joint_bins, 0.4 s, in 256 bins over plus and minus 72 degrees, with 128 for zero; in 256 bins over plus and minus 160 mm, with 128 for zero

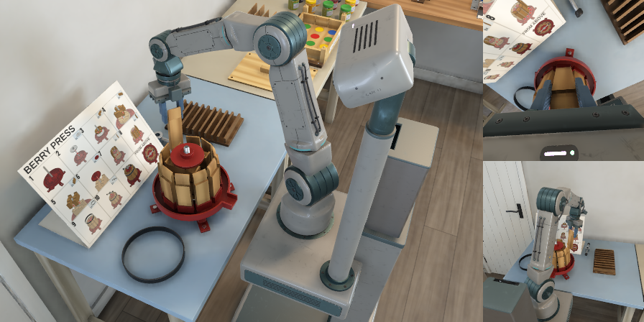R joints 29 16 21 102 2 66 24, 508 -59 236, -4 13 -99, -55 -83 -9, 39. Torso joints 457. Base. Camera -95 795 1146, 28 -62 -73, -91 -40 0

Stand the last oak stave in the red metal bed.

126 126 128 138 130 119 134 68 128 128 128 128
